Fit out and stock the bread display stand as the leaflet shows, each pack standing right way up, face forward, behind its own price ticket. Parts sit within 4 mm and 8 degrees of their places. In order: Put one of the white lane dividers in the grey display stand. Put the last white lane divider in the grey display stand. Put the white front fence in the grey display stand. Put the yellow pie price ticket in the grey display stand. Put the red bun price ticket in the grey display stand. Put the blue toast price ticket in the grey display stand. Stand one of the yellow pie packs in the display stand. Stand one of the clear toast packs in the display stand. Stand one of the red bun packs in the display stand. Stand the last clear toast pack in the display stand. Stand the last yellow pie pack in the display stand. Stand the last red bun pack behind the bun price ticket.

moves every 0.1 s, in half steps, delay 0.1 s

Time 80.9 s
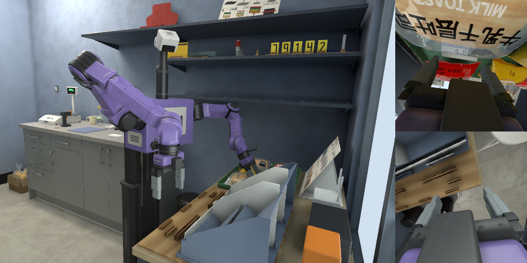C509 R474584440500600500438500421094e404485458 L580616563552582476542500591094e550534652

L489534499509492521500
L497530498
L504524497503498506500
L506522497
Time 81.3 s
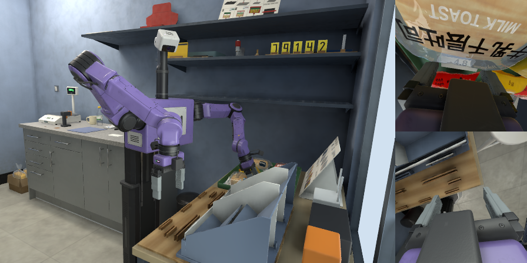C509 R474584440500600500438500421094e404485458 L579622563544588482538500592094e554533647

L509520496
L508520498
hold
hold
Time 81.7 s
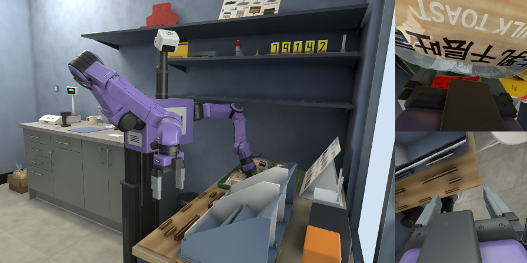C509 R474584440500600500438500421094e404485458 L580625562543589483538499592094e556533644

hold
L500502500500500500486
hold
hold
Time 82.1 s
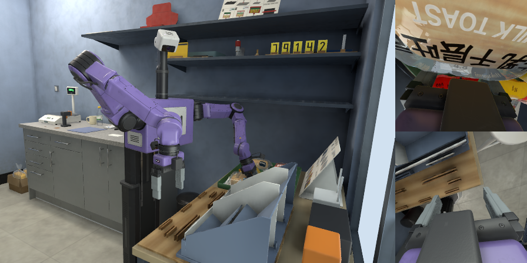C509 R474584440500600500438500421094e404485458 L580625562543589483538500592089e556533644

hold
hold
hold
L501498498
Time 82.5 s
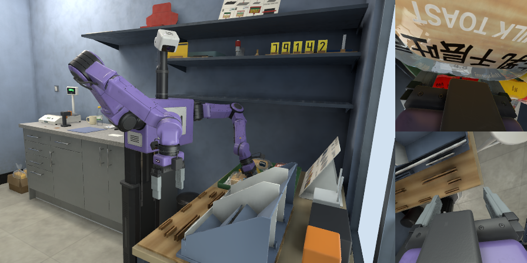C509 R474584440500600500438500421094e404485458 L580625562543589483539500592089e556533644

L501486498
L501472498
L500460500
L500452500503500504500
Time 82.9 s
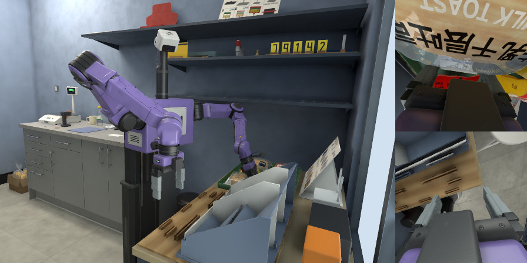C509 R474584440500600500438500421094e404485458 L580623562543589483538500592089e555533644

L503434499505498512500
L503414499507498520500
L501392498511500529500
L499380497513500535500e495470504
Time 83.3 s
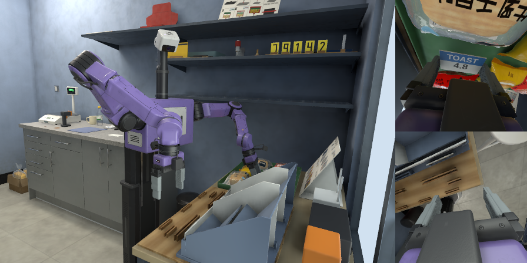C509 R474584440500600500438500421094e404485458 L580612562537592485538500593089e554530647

L499388497513500535500
L497410496511500529500
L499442497
L499470497504502509500
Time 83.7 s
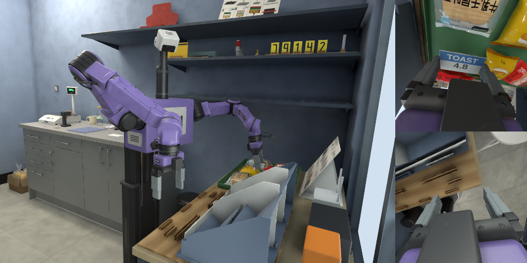C509 R474584440500600500438500421094e404485458 L580595562521598492538500593089e553525648

hold
hold
hold
hold
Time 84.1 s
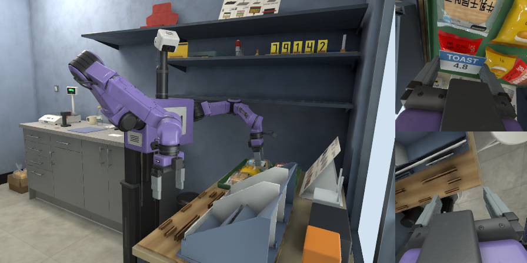C509 R474584440500600500438500421094e404485458 L580593562518598493538500592089e553524647

hold
hold
hold
hold
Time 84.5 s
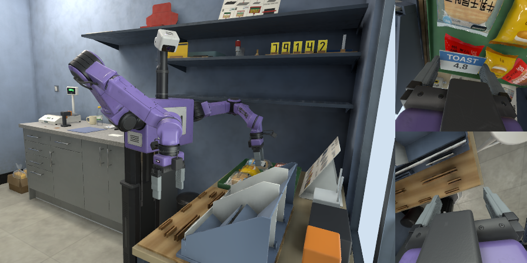C509 R474584440500600500438500421094e404485458 L580593562518598493538500592089e553524647

hold
hold
hold
hold
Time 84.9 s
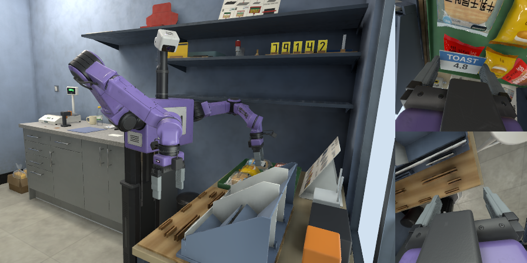C509 R474584440500600500438500421094e404485458 L580593562518598493538500592089e553524647

hold
hold
hold
hold
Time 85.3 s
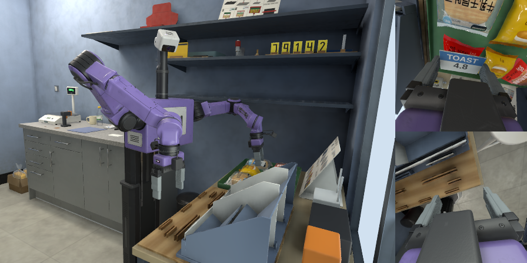C509 R474584440500600500438500421094e404485458 L580593562518598493538500592089e553524647

hold
hold
hold
hold
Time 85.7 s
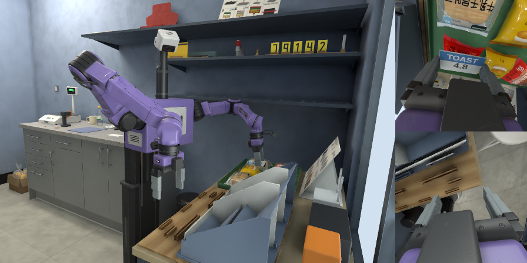C509 R474584440500600500438500421094e404485458 L580593562518598493538500592089e553524647

B499500499
B494500491
B485500476
R495498502 B474501457
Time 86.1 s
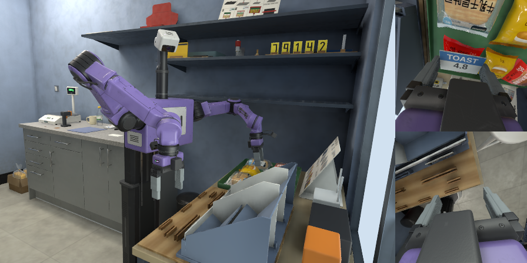C509 R473584441500600500438500422094e403485458 L580593562518598493539500592089e553524647

L493494501 B464502438
R487496503 B457503426
R490498502 B453504421
L498500499 B452505420
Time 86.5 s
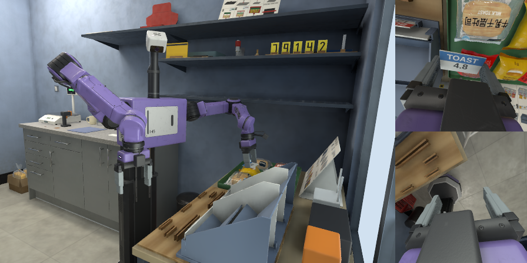C509 R439584448500600500426500432094e378485474 L564592550517598490553500585089e552524640

L502502501 B454505424
B459504435
B467504449
L504502501 B477503464
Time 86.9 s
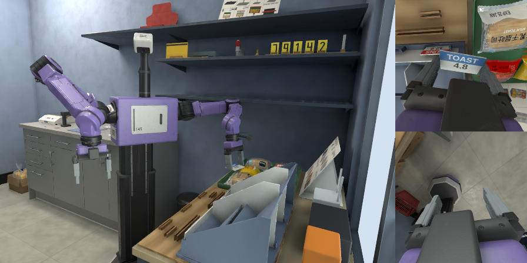C509 R400583464501600500414501449094e344485502 L543592538515598487569499572089e549524628

R507502495 B488502483
hold
R510502495 L508504499
hold
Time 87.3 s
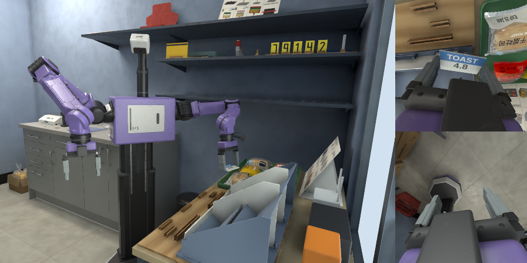C509 R391584468501600500412500453094e335485513 L538592536514598486573500569089e548524624

hold
hold
hold
hold
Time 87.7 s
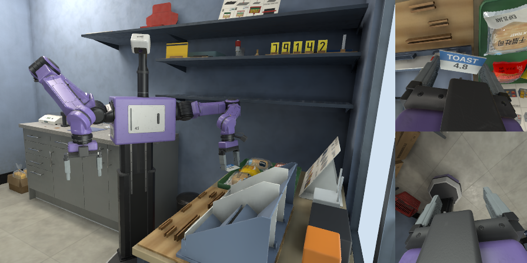C509 R392584468500600500412500453094e336485512 L538592537514598486572500569089e548524625

hold
L498502500506508497500 B500500500
L494502503511516491500
L488504503517524486500
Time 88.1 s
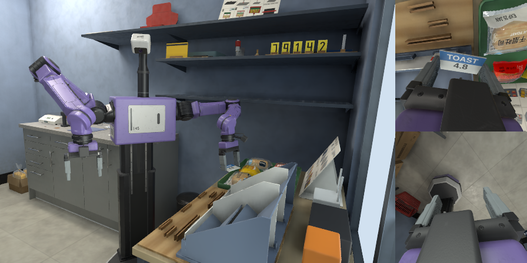C509 R393584468500600500412500453094e336485512 L538593537514598487574498568089e548524625

L486504503524530482500
L486506503526534480500
L486504503528536480500
L486504503528536480500
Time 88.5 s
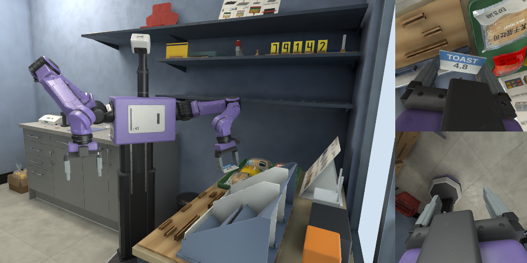C509 R392584468500600500412500453094e336485512 L536594537523597497583483553089e548521618

L486504505528536478500
L486504503528538478500
L484504503528538478500
L484504501528538480500e489488443
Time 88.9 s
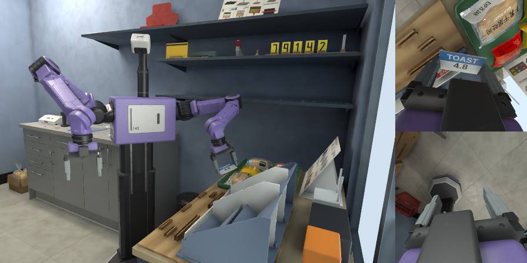C509 R392584468500600500412500453094e336485512 L534594538535594506589465531089e547517609

L486504501528536480500
L486504501528536480500
L486504501528536478500
L486504501528536478500
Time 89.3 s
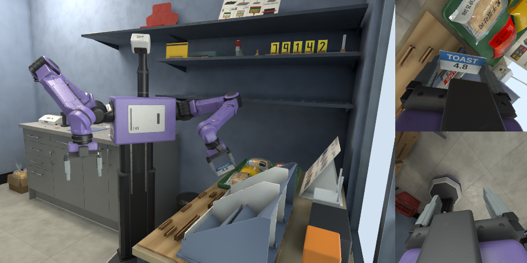C509 R392584468500600500412500453094e336485512 L531595538547587512588452505089e545515599

L486502499528538478500
L486502499528538478500
L486504499528538478500e479496448
L486504497526536480500
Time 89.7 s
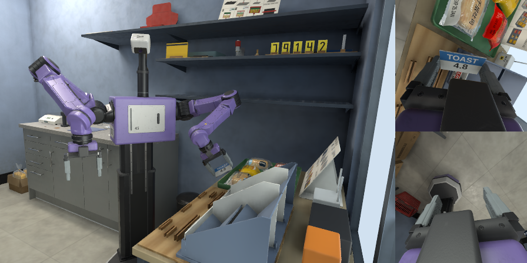C509 R392584468500600500412500453094e336485512 L529596538560579513579443479089e541512590

L488504497528536480500
L488504497528536480500
L488506497528536478500
L486506495526536478500
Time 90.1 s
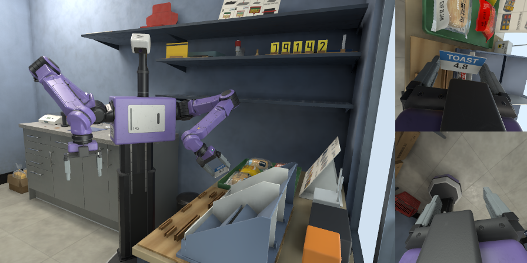C509 R392584468500600500412500453094e336485512 L527596537571569511565440454089e538512582

L487506493528538478500e474510455
L487506493528538480500e474510459
L489508493528538480500e477512464
L491508493526536478500
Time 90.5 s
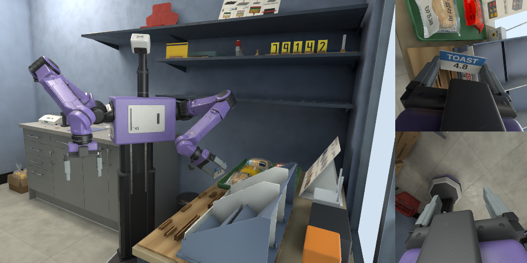C509 R392584468500600500412500453094e336485512 L525598536581558505546442433089e533513574

L491510493528536478500
L489510491528536478500
L489512491528538480500
L489512489528538480500
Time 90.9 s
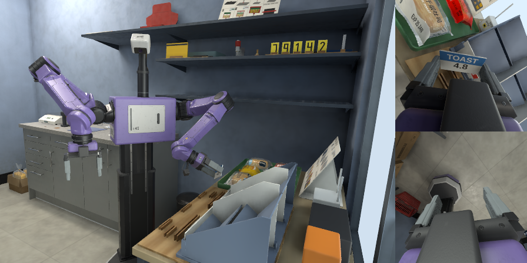C509 R392584468500600500412500453094e336485512 L523599535588548496524450417089e528515568

L489514491528538480500e480522474
L491514489528536478500e484524476
L491516489526536478500
L491516487526536478500
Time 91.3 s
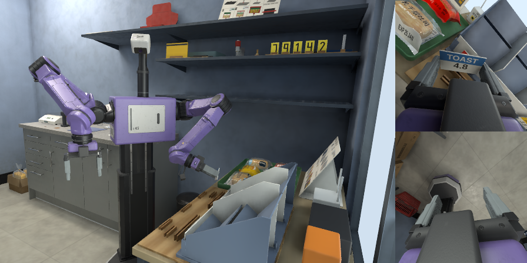C509 R392584468500600500412500453094e336485512 L522601533591539484500462407089e525518563

L489518489528538480500e478516478
L489518489528538480500e472508475
L489518489528538480500
L491520487528536478500
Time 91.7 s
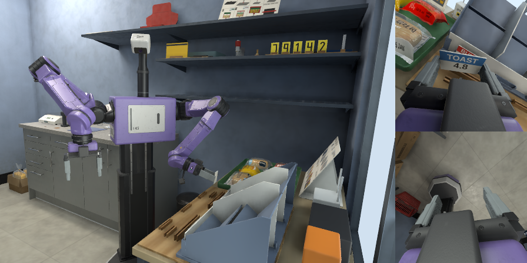C509 R392584468500600500412500453094e336485512 L520604531590532470476478405089e521521560

L491524489526536480500
L491530489524530482500
L493536493519526486500
L494540495e493538491
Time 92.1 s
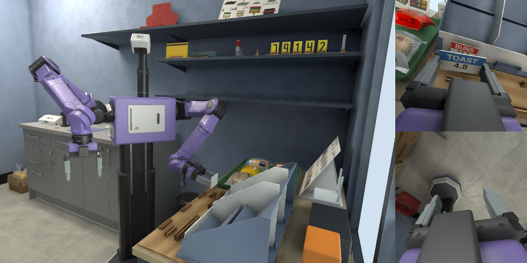C509 R392584468500600500412500453094e336485512 L519608529586527457457496410089e518524557

L496542498e498542496
L498530500e498532498
L500516500e500518500
Le500504500
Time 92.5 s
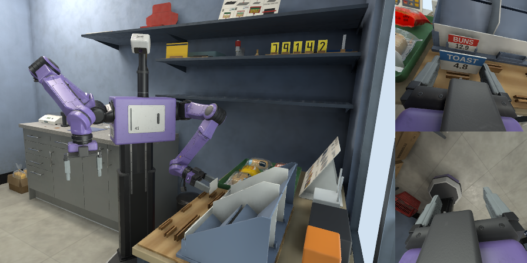C509 R392584468500600500412500453094e336485512 L518614529585526454452500412089e517530556

hold
hold
L500500500
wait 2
L500502500
L498506502
L498510502
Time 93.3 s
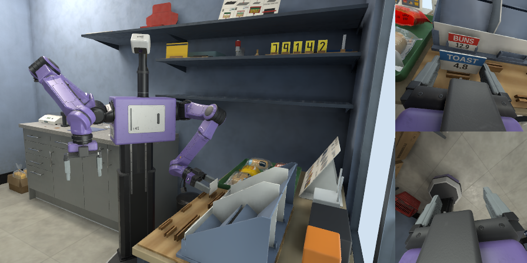C509 R392584468500600500412500453094e336485512 L518615529585526454452500412089e517530556

L498512502
L500512500
L500512500
L500512500
